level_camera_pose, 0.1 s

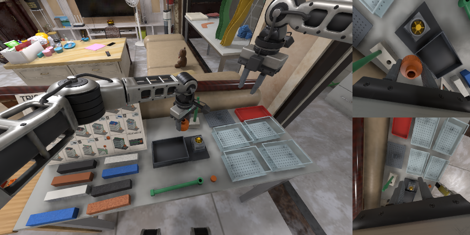R 249 264 386, 0 100 0, 63 0 -77, 36. L 31 449 370, 0 100 0, -69 0 -73, 49. Base. Camera 1314, 0 74 68, 100 0 0
R562566346500600500563500423036 L508612343500600500431500427049 B500500500

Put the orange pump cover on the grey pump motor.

L515610337500600500444500417045
